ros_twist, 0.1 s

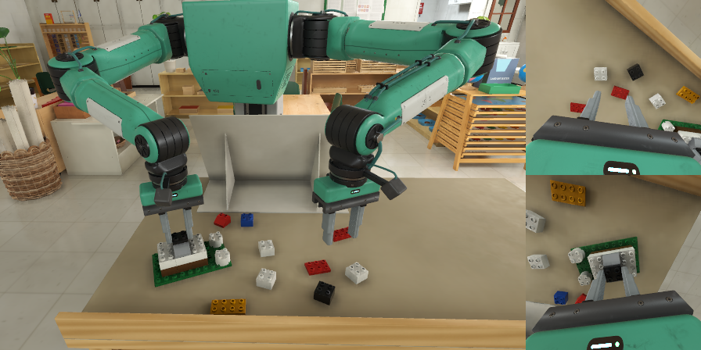R 636 34 821, -1 -1 -100, 58 -81 0, 31. L 590 357 847, 0 0 -100, 58 -81 0, 46. Base. Camera 1081 337 1211, -86 -23 -45, -25 97 -1

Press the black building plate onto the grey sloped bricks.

right_twist: {linear: {x: 0.000, y: 0.000, z: -0.028}, angular: {x: 0.00, y: 0.00, z: 0.00}}
right_gripper: {position: 0.017}
left_twist: {linear: {x: 0.000, y: 0.000, z: 0.000}, angular: {x: 0.00, y: 0.00, z: 0.00}}
left_gripper: {position: 0.046}
cmd_vel: {linear: {x: 0.000, y: 0.000}, angular: {z: 0.00}}
